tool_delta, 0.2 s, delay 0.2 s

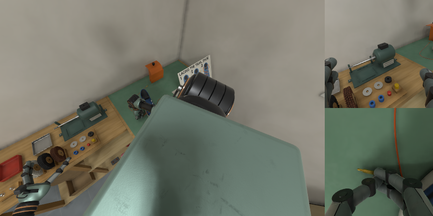R -190 827 439, 0 100 0, 44 0 90, 0, tips 0 -2 145, 12 1 146, -12 2 146. L -537 574 59, -20 19 96, 97 20 16, 126, tips 0 75 145, 12 -74 147, -12 -74 147. Base. Head -62 57. Camera 1649, 0 84 54, 100 0 0

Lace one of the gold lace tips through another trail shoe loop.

R500501479t500514493i500489495m500490496 L500500500500500500500 B500500500 E501500
